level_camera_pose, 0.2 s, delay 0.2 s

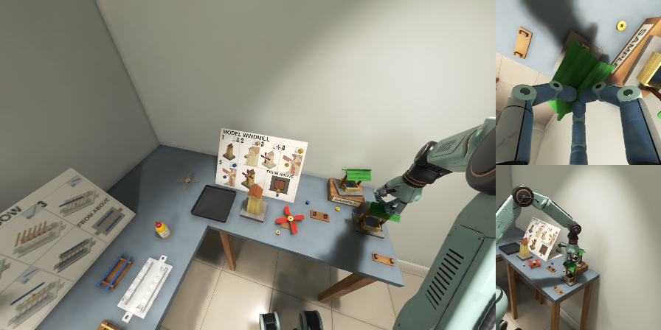R 526 552 347, 0 100 1, 29 -1 96, 3, tips 0 -11 133, 7 5 133, -7 5 133. Base. Camera 702, 0 69 72, 100 0 0
R632638337500600501529499596003t500500500i500500500m500500500 B500500500

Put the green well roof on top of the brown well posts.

R632640337502600502528498596000t500506496i493495495m506495495
